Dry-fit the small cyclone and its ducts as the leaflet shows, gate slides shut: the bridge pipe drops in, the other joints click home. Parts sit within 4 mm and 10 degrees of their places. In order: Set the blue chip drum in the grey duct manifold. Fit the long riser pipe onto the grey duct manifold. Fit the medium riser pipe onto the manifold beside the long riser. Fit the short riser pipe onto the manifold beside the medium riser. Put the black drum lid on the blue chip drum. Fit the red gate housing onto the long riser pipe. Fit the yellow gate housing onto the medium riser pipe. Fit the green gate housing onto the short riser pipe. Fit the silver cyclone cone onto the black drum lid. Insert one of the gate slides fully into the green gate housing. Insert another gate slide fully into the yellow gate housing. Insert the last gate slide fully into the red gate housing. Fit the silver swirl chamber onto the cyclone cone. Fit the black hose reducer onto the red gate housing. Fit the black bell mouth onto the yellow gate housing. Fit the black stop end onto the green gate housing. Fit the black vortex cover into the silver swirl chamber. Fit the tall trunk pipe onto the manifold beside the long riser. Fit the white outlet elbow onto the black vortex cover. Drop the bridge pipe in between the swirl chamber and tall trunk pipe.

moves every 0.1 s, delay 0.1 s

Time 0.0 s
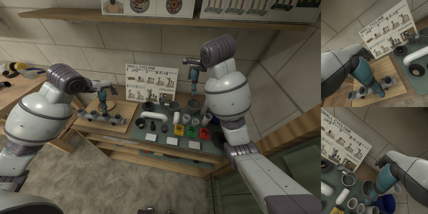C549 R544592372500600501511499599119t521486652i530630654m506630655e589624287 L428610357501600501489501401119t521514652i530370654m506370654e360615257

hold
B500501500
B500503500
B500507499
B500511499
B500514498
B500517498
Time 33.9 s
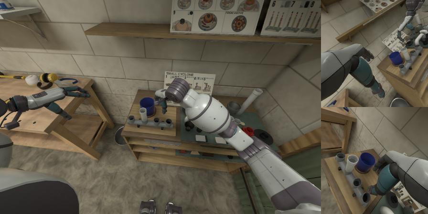C549 R503630362499600501460499591062t522517653i530599655m506599654e607622286 L391604343525591534447542427119t521514652i530370654m506370654e361624210

R557508501
R557508501
R557508501
R556508501
R556508500
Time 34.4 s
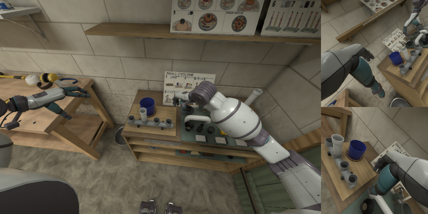C549 R533634362499600501460499591062t522517653i530599655m506599654e629617269 L391604343525591534447542427119t521514652i530370654m506370654e361624210

R556508501e535477469
R557508501
R557508501
R556508500
R556508501
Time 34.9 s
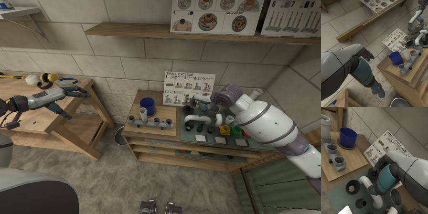C549 R562639363499600501460499592062t522517653i530599655m506599654e647606252 L391604343525591534447542427119t521514652i530370654m506370654e361624211

R556507501500500499500
R556508501
R556508501
R557508501
R556507500
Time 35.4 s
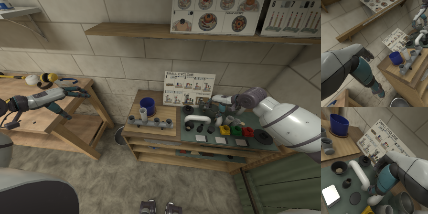C549 R592643363500600501460499591062t522517653i530599655m506599654e657594239 L391604343525591534447542427119t521514652i530370654m506370654e361624210

R556508500
R556508501
R554510501
R548513501
R532518500
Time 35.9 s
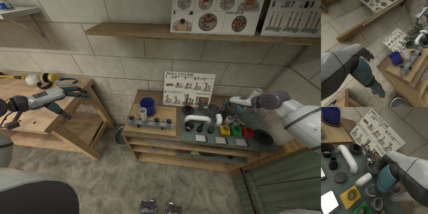C549 R621647364500600501460499591062t522517653i530599655m506599654e663585231 L391604343525591534447542427119t521514652i530370654m506370654e361624211

R515520500
R504514500
R500505500
hold
hold
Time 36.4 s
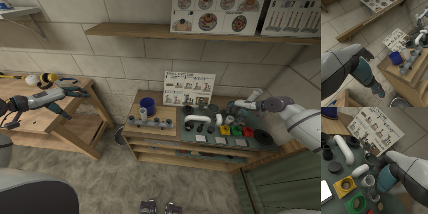C549 R630654364500600501460499592062t522517653i530599655m506599654e662586230 L391604343525591534447542427119t521514652i530370654m506370654e361623210

R499505499
R499511498
R498516498
R499516499t500503500i500498500m500498500
R499516499t500507500i500495500m500495500
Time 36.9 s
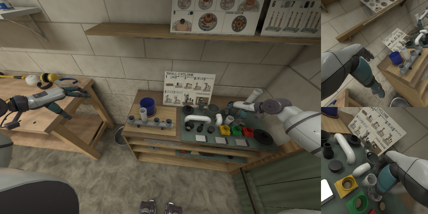C549 R629658363500600501460500592062t522517653i530599655m506599654e662587230 L391604343525591534447542427119t521514652i530370654m506370654e361623210

R500513500t500510500i500491500m500492500
R500508500t500511500i500490500m500490500
Rt499500500i500497500m500498500
Rt500508498i500495499m500498499
Rt502521495i500486497m500495498
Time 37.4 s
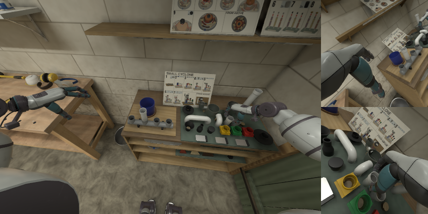C549 R629663363500600501460499592043t522526654i530590655m506589654e661590230 L391604343525591534447542427119t521514652i530370654m506370654e361623211

Rt503534490i500478494m500489497
Rt503533490i499476493
Rt504534489i499474492m501488497
R500500500i499474493
R500498500
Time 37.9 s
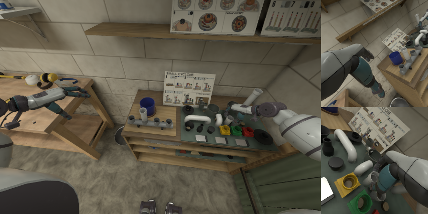C549 R629663363500600501460499592038t521530652i530589654m505588653e661590230 L391604343525591534447542427119t521514652i530370654m506370654e361623211

R500491500
R500480500
R498468500
R494460500t504533490i498476493m500490497
R485456500
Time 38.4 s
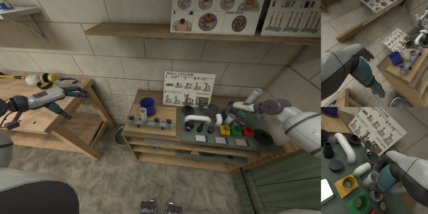C549 R629656363500600501460499592037t521530653i531588654m506587654e662586229 L391604343525591534447542427119t521514652i530370654m506370654e360623210

R474456500t504531491i499477494
R461464499t504530491i500478494m501491497e501494509
R452475499e498502512
R446487499t504529492i499479495
R444494499
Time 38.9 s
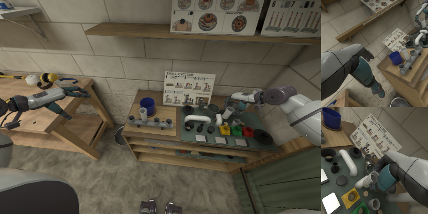C549 R613636363500600501460500592038t521530653i531588654m506587654e664582232 L391604343524591534447542427119t521514652i530370654m506370654e360623211

R443497499
R443498499
R443498499t503528492i499480494m500492498
R443499498i499480495
R443498498t503527493
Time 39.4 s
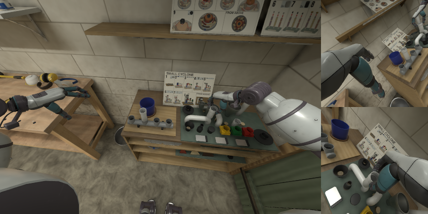C549 R584634362500600500460500592038t521529653i531588655m506587654e657593242 L391604343524591534447542427119t521514652i530370654m506370654e360623210

R443498498t503528492
R443498499
R443498499
R443498498
R443498498
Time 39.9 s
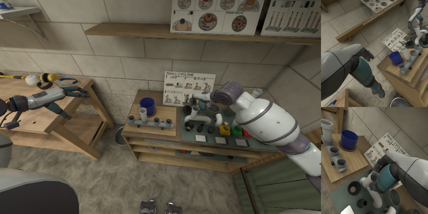C549 R554633361500600501460500592038t521529653i531588655m505587654e643607257 L391604343524591534447542427119t521514652i530370654m506370654e360623210

R442498498e465518533
R442498499
R443498499
R443499498
R443498498
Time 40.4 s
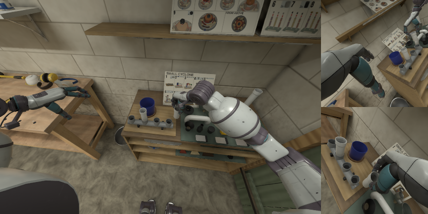C549 R524632360500600500460500592038t521529653i531588655m505587654e624617274 L391604343524591534447542427119t521514652i530370654m506370654e360623211

R444498498
R446501498500500501500
R451507498e462509519
R468514499
R486518500
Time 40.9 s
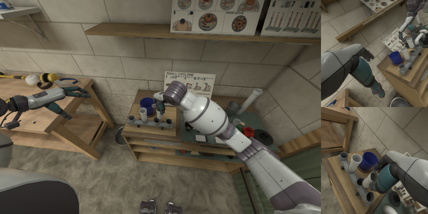C549 R496633359500600500460500592038t521529653i531588655m505587654e602624287 L391604343524591534447542427119t521514652i530370654m506370654e361623210

R497514500
hold
hold
hold
R500505498501500500500
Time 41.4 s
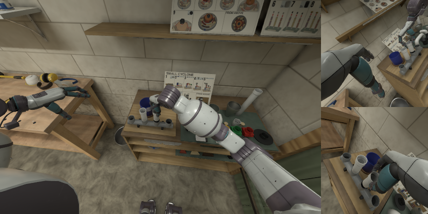C549 R492638359500600500460500592038t521529653i531588655m505587654e599626287 L391604343524591534447542427119t521514652i530370654m506370654e360623210

R501508497503500500500
R501510497
R500508499
R500509501
R500511501
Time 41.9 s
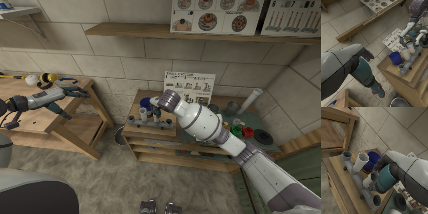C549 R492641358500600503460497591038t521529653i531588655m505587654e600628284 L391604343525591534447542427119t521514652i530370654m506370654e360623211

R500513500
R500514500
R500514500
R501516499i498479494m501491497
R501516500t503531491i499479494
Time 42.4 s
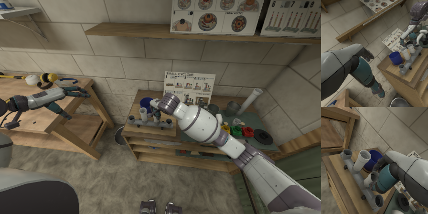C549 R492646359499600503460497591037t521530653i531588655m505587654e601629283 L391604343524591534447542427119t521514652i530370654m506370654e360623211

Rt504533489i499477493m501490497
Rt504534489i499476493
R501514500t504535489
R501513500
R501509500
R501504500
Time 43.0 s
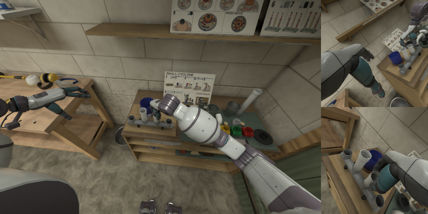C549 R492647359499600504460496591037t521530653i530588654m505587653e601630282 L391605343524591534447542427119t521514652i530370654m506370654e361624211

R501500500
R501497500
R501496500
hold
hold
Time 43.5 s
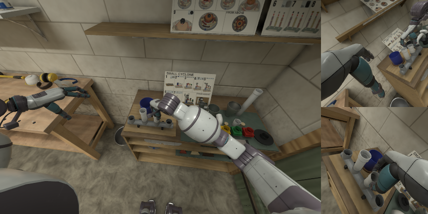C549 R492646358500600503460497591037t521530653i530588654m505587653e601629281 L391604342525591534447542427119t521514652i530370654m506370654e361623210

Rt503533490i500477494
Rt502524493i500483496m501493498
R500498500t501508498i499494499m500497499
R500500500t499500500i499500500m499500500
Rt499500500i499501500m500501500
R501502499t499500500m500501500
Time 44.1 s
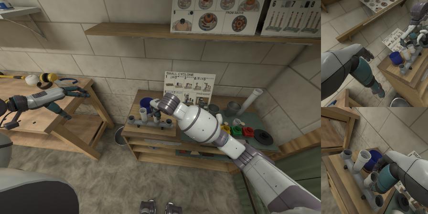C549 R492646359499600503460497591041t521527653i530590655m505588654e601629282 L391604343525591534447542427119t521514652i530370654m506370654e360623210

Rt500500499i500501500m500501500
Rt500498500i500503500m500503500
Rt500492500i500507500m500508500
R500499500t500496500i500504499m501504500
R500489500t500495500i500504500m501505500e500494507
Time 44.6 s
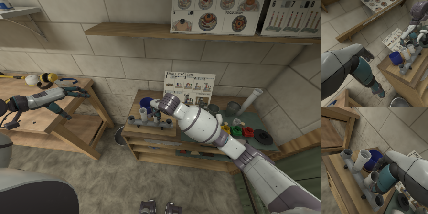C549 R492646358500600503460497591051t521523653i530595655m505594654e601629282 L391604343525591534447542427119t521514652i530370654m506370654e360623210

R502478500t500495500i500505500m500506500e502490510
R516472501500498500500m500505500
R532475500499495500500i500502500m500502500
R547486501499493500500i500499500
R555499501499492500500
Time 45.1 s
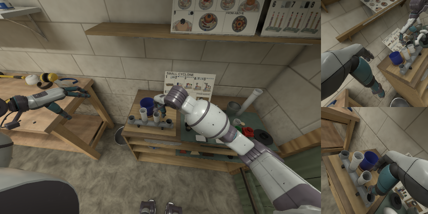C549 R501635359500600503456497590062t521517653i530600654m506600654e607624284 L391605343525591534447542427119t521514652i530370654m506370654e361624210

R559509501499492500500
R559509501500492500500
R559509501500491500500
R558509501499491500500e545473469
R558509502499492500500
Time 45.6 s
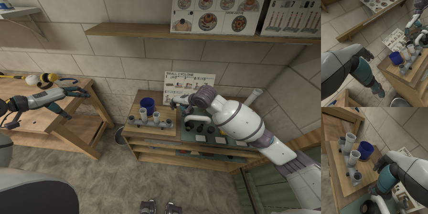C549 R531639359500600503442498582062t521517653i530599654m506599654e631614269 L391604343525591534447542427119t521514652i530370654m506370654e361624211

R559508502499492500500
R559508501499492500500
R558508501499492500500
R558509502500492500500
R558509502500491500500
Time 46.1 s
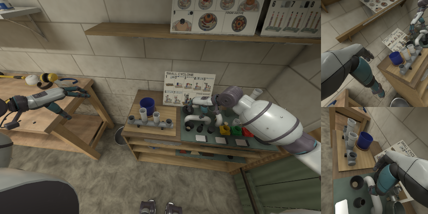C549 R561643360500600502431498572062t521517653i530599654m506599654e649600254 L391604343525591534447542427119t521514652i530370654m506370654e361624210

R558509501499491500500
R558508501499492500500
R558509501499492500500
R558509502499492499500
R558508502499492499500
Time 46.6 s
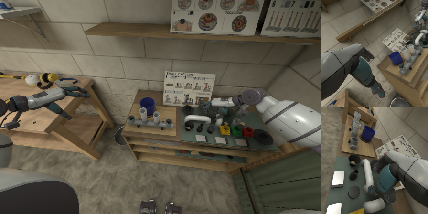C549 R592648361499600502420498560062t521517653i530599654m506599654e658590243 L391604343525591534447542427119t521514652i530370654m506370654e361623210

R558509501499492499500
R557509501500491500500
R557509501499491499500
R558508501499492499500e500496505
R558508501499492499500e499497509
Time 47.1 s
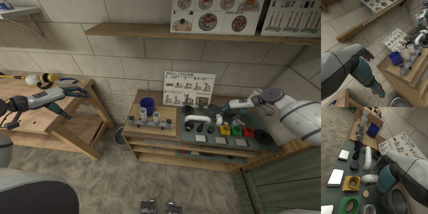C549 R622652361499600501412499547062t521517653i530599654m506599654e660587241 L391604343525591534447542427119t521514652i530370654m506370654e360623211

R556511501499492499500e497500512
R549514501499493499500
R533519501499495499500
R516521501
R504516500
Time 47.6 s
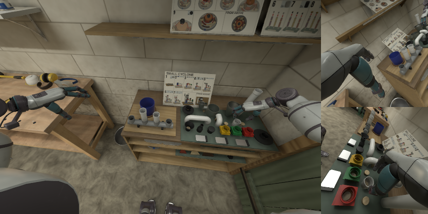C549 R646659362498600500407498536062t521517653i530599654m506599654e658588247 L391604343524591534447542427119t521514652i530370654m506370654e360623210

hold
hold
hold
R499506500
R498511499
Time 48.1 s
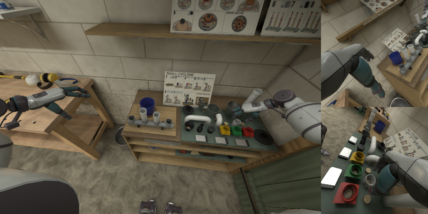C549 R646662362500600500407500536062t521517653i530599654m506599654e657590248 L391604343525591534447542427119t521514652i530370654m506370654e361623211

R497515499
R499515500t500502500i500498500m500499500
R499515500t500505500i500495500m500496500
R500513500t500509500i500492500m500492500
R500508500t500511500i500490500m500490500
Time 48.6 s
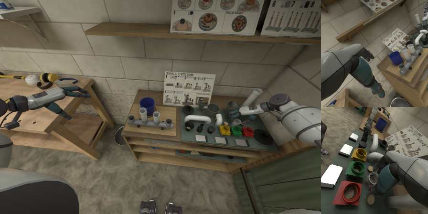C549 R645669361500600500407500536056t521520653i530596655m506597654e655593248 L391604343525591534447542427119t521514652i530370654m506370654e360623210

Rt500510500i500490500m500489500
Rt501506499i500495499m500499500
Rt502519496i500488497m500497499
Rt503532490i499480494m500494497
Rt503533490i499478494m500491497
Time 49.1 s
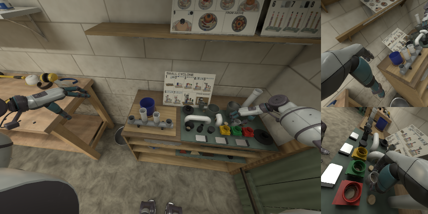C549 R645671361500600500407500537039t521529653i530589654m506589654e655594249 L391604343525591534447542427119t521514652i530370654m506370654e361623210

Rt504534489i499474493m501488497
Rm501488497
R500498500
R500490500t504528492i499479494m500491497
R500479500t504523494i499482496m500493498
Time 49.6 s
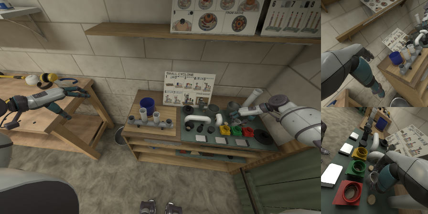C549 R645670361500600500407500536038t520530653i530588654m506587654e655594248 L391604343525591534447542427119t521514652i530370654m506370654e360623210

R496468500i499483496
R489461500500501500500t503522494e510482492
R476459500500503500500
R464461499500505500500t503525493i499480495
R454468498500507501500t503531491i499477494m501491497
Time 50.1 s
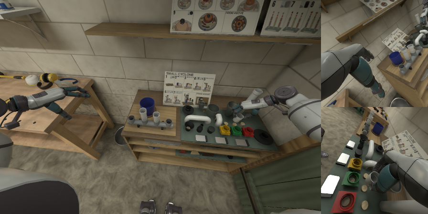C549 R638652362501600500408500539038t521529653i530589655m505587654e659587245 L391604343525591534447542427119t521514652i530370654m506370654e360623211

R449473498500508501500t504535489i499475493m501489497
R446481498500508501500
R443488498500508501500e502496497
R442494498501508501500t504534489e500501500
R442496499501508501500t504533490i499476493m501490497e497506503
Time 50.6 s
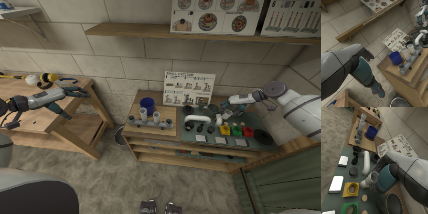C549 R611641360501600500415501552038t521529653i530588655m505587654e662583241 L391604343524591534447542427119t521514652i530370654m506370654e360623211

R441499498500508501500e494510507
R442497499501508501500t503531491i499477494m501491497
R442499498501508501500t503530491i499478494
R442500498500508501500
R442498498500508500500t503529491i500479494m500492497
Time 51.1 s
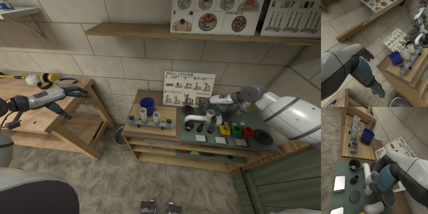C549 R581641359500600500423500564038t521529653i530588655m506587654e658588246 L391605343524591534447542427119t521514652i530370654m506370654e361624211

R442498498501508500500t503529492
R442498498501508501500
R442499497500508501500
R442499498500508500500
R441498498501508500500
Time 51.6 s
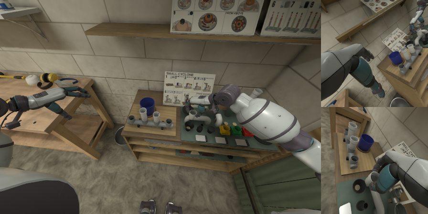C549 R551640358500600500434500575038t521529653i531588654m505587654e648600257 L391605343524591534447542427119t521514652i530370654m506370654e360623211

R441498498501508500500
R442499498500508500500t504530491
R444502497500508500500
R450507498501507500500
R467515498501505500500t504531491i498478494m501491498
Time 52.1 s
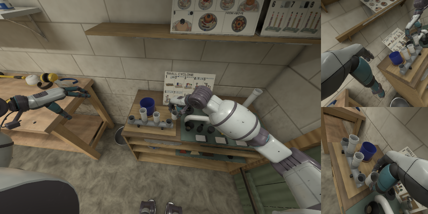C549 R521640357500600500446500584038t521529653i531588654m505587654e630614272 L391605343524591534447542427119t521514652i530370654m506370654e361623211

R485519499e489511502
R497515499e498504498
Rt503525493i499482495m501493497
R500499500t503521495i499485496m501495498
hold
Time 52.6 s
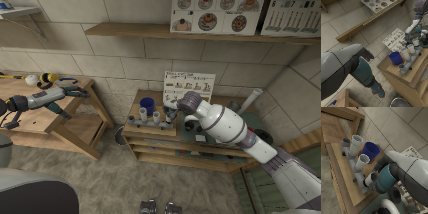C549 R514646357500600501448499586038t521529653i530588654m506587654e622620274 L391604343524591534447542427119t521514652i530370654m506370654e360623211

Ri500484496
R500500500t503523494i500483496m500494498
R501502500t503525494i499482496m500493498
R501506499500500501500
R500509498
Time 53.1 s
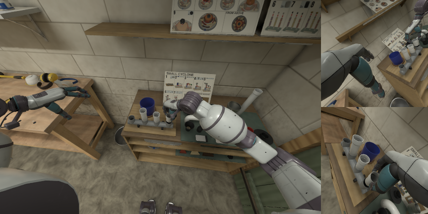C549 R514646356500600501448499586038t521529653i530588655m505587654e622620273 L391604343525591534447542427119t521514652i530370654m506370654e361623210

R500509499
R500509500
R500511500
R500512500
R500513500
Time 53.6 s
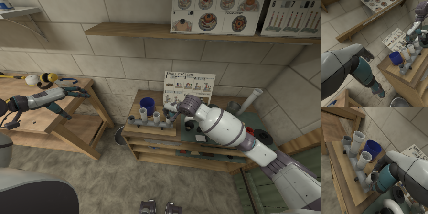C549 R514652356499600500448499586038t521529653i530588655m505587654e623622271 L391604343525591534447542427119t521514652i530370654m506370654e361623210

R500513500
R500514500
R500516500t503528492i500480494m501492498
Rt503532491i500478494m501491498
Rt504536488i500476493m501490497
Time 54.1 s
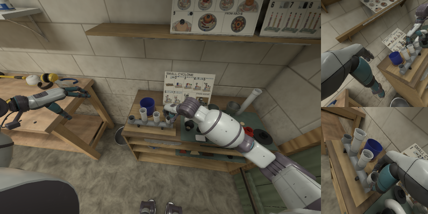C549 R514655357499600502448498586038t521529653i530587654m505587653e622623270 L391605343524591534447542427119t521514652i530370654m506370654e361624212

hold
hold
R501507500m501491498
R500503500
R500499500
R500496500
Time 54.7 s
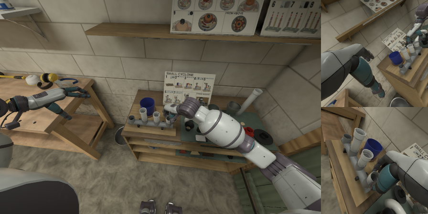C549 R514654356499600501449498586037t521529653i531587654m506587653e622623270 L391605343525591534447542427119t521514652i530370654m506370654e361623211

R500495500t503535489
Rt503533490i499478494
Rt503532490i499479494m500491497
Rt502530492i498480495m500492498
Rt501522495i499485497m500494499
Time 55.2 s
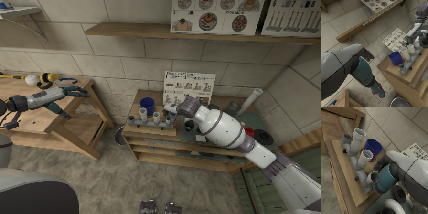C549 R514654356499600501448499586038t522529653i531588654m505587654e622623269 L391604343525591534447542427119t521514652i530370654m506370654e360623210

R500498500t500507498i500495499m501498499
R500499500t500500499i501500500m501500500
R500500499t500500499i500501500m500501500
R500502499t500501500m500501500
R500503499t500501500i500501499m500501499
Rt500498500i500503499m500503499
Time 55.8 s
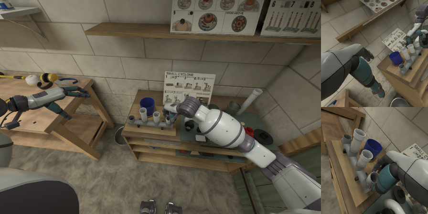C549 R514654357499600501448499586042t522526653i531589655m506588654e622623270 L391604343525591534447542427119t521514652i530370654m506370654e361623211

Rt500493500i500507500m500508500
R500499500t500495500i499505500m500505500
R500489500t500495501i499505501m500506501
R502478499t500495500i499506500m500506500
R513470498500502500500t500496500i499504500m500505501
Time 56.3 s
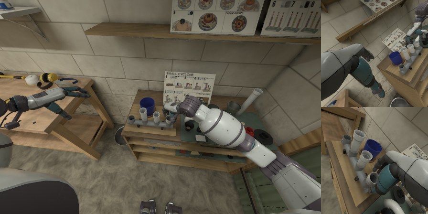C549 R514651356499600501448499586056t521520653i530597655m505596654e622622270 L391604343525591534447542427119t521514652i530370654m506370654e361623210

R528468497500504500500m500502500
R544478496500505500500i500499500e532478485
R553491494499507500500
R558499493499508500500
R557499493500507500500
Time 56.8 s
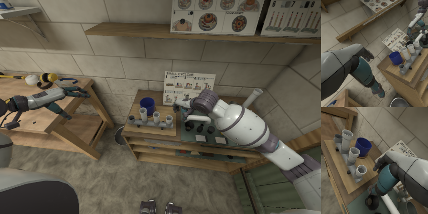C549 R534640354499600501456499590062t521517653i530599654m505599654e634614265 L391604343525591534447542427119t521514652i530370654m506370654e361623210

R557499493500507500500
R557499494499508499500
R557499494499508499500
R557499494500507500500
R557499493500507500500e528463465
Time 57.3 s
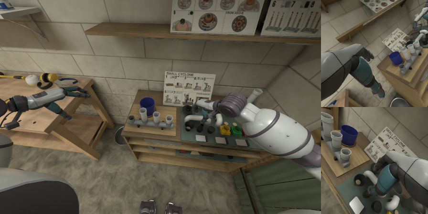C549 R563640351499600501469499595062t521517653i530599654m505599654e652601246 L391604343525591534447542427119t521514652i530370654m506370654e361624210

R558499493500508499500
R557500494500508499500
R557503494500507500500
R557505494500507500500
R557506494500508500500
